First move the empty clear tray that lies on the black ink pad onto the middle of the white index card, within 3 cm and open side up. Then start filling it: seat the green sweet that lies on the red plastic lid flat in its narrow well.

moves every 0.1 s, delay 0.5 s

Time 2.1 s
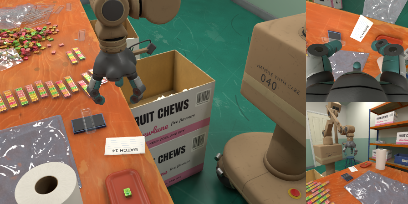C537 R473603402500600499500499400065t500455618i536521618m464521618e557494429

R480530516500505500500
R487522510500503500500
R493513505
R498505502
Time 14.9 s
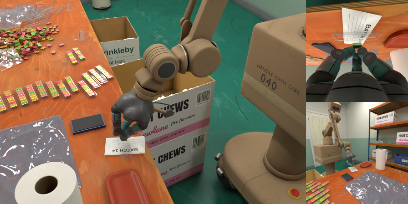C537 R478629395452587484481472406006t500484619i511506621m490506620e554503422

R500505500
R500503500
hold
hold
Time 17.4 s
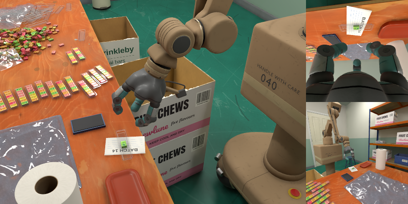C537 R486613397452587485479473406050t500464620i530517620m469518620e563488425

hold
hold
hold
hold
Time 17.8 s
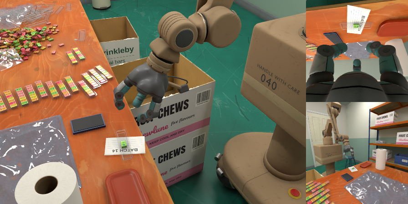C537 R487610397452587485479472406050t500464620i530517620m469518620e565485426

hold
hold
hold
hold
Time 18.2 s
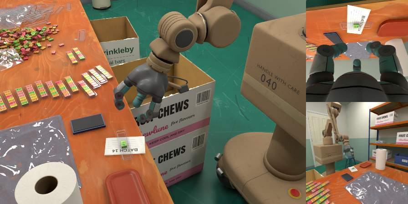C537 R487610397452587485479472406050t500464620i530517620m469518620e565485426

hold
hold
hold
hold
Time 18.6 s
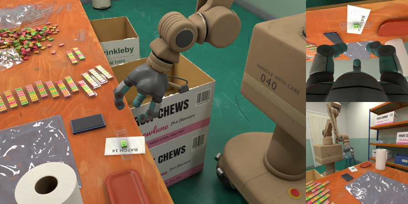C537 R487610397452587485479472406050t500464620i530517620m469518620e565485426

done
